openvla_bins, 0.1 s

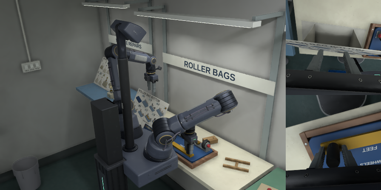R 278 336 1656, 5 92 38, -43 -32 84, 39. L 64 -39 1992, 5 92 38, 57 29 -77, 47. Base. Camera 1030, -6 -92 -38

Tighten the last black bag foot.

128 128 128 126 87 111 91 128 128 128 128 128 128 110 128 128 128
